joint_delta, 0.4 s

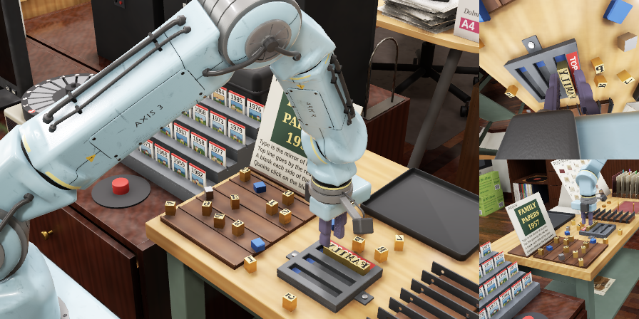R joints 33 51 23 103 -44 39 -82, 558 -148 44, 1 0 -100, 99 -10 1, 22. Torso joints 504. Base. Camera -195 -706 769, 60 61 -53, 71 -70 -1

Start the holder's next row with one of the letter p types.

R440506426437610521763500 B500500500
